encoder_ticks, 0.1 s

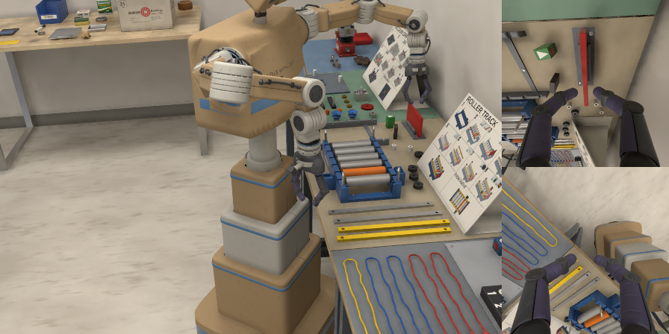R joints 118 48 -124 119 -70 10 -12, 342 -326 186, 0 0 -100, -98 18 0, 27, tips 0 -22 146, 0 21 147. L joints 94 72 -107 67 -70 18 -58, 372 560 129, 13 -19 -97, 82 57 0, 23, tips 0 20 146, 0 -20 146. Torso joints 575. Base. Camera 876 -1415 995, -47 72 -50, 85 52 -5
3393,2589,632,3400,1256,2158,1911,27,0,-22,146,0,21,147,3119,2867,827,2814,1249,2252,1394,23,0,20,146,0,-20,146,575,0,0,2048

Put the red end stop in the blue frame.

3393,2588,632,3400,1256,2158,1911,27,0,-22,146,0,22,147,3098,2864,826,2812,1272,2254,1397,24,0,21,146,0,-21,146,575,0,0,2048
